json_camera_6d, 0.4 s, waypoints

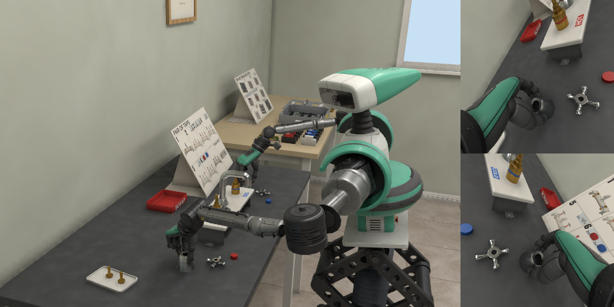R 68 115 2047, -2 94 33, -89 13 -43, 38, tips 16 19 124, 24 72 126, 6 72 125, -10 42 56, -22 42 51. L -132 308 1471, -2 95 33, 45 30 -84, 37, tips 15 -20 124, 24 -72 125, 6 -73 125, -11 -43 56, -22 -42 51. Base. Camera 812, 2 -94 -33
{"right": {"position": [0.068, 0.115, 2.047], "rotation": [0.450, 0.300, -0.841, -0.893, 0.130, -0.431], "gripper": 0.038, "thumb": [0.016, 0.019, 0.124], "index": [0.024, 0.072, 0.126], "middle": [0.006, 0.072, 0.125], "ring": [-0.010, 0.042, 0.056], "little": [-0.022, 0.042, 0.051]}, "left": {"position": [-0.132, 0.308, 1.471], "rotation": [0.891, -0.133, 0.434, 0.453, 0.299, -0.840], "gripper": 0.037, "thumb": [0.015, -0.020, 0.124], "index": [0.024, -0.072, 0.125], "middle": [0.006, -0.073, 0.125], "ring": [-0.011, -0.043, 0.056], "little": [-0.022, -0.042, 0.051]}, "base": [0.000, 0.000, 0.000]}

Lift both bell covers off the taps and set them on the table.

{"right": {"position": [0.068, 0.074, 2.022], "rotation": [0.302, 0.317, -0.899, -0.953, 0.081, -0.291], "gripper": 0.043, "thumb": [0.016, 0.017, 0.124], "index": [0.023, 0.076, 0.126], "middle": [0.006, 0.074, 0.125], "ring": [-0.010, 0.041, 0.058], "little": [-0.021, 0.041, 0.051]}, "left": {"position": [-0.127, 0.262, 1.467], "rotation": [0.989, -0.030, 0.146, 0.147, 0.329, -0.933], "gripper": 0.043, "thumb": [0.015, -0.018, 0.124], "index": [0.024, -0.075, 0.125], "middle": [0.006, -0.075, 0.125], "ring": [-0.011, -0.043, 0.055], "little": [-0.022, -0.042, 0.051]}, "base": [0.000, 0.000, 0.000]}
